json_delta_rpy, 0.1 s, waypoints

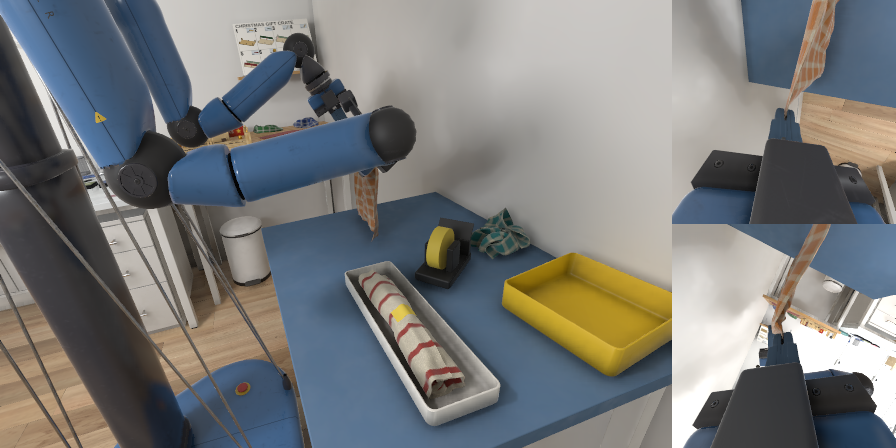R 486 -28 225, 13 93 -34, -81 -9 -58, 2. L 516 205 238, 45 -5 -89, -88 10 -46, 2. Base. Camera 275 -688 397, 18 89 -42, 97 -24 -10

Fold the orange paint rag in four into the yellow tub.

{"right": {"position": {"x": -2.7, "y": 0.9, "z": -10.2}, "rotation": {"roll": -1.6, "pitch": 0.2, "yaw": 0.0}, "grip": 0.00}, "left": {"position": {"x": -2.1, "y": 0.9, "z": -9.8}, "rotation": {"roll": -0.2, "pitch": -1.3, "yaw": 0.0}, "grip": 0.00}, "base": {"forward": -0.4, "left": 0.6, "turn_left": 0.0}}
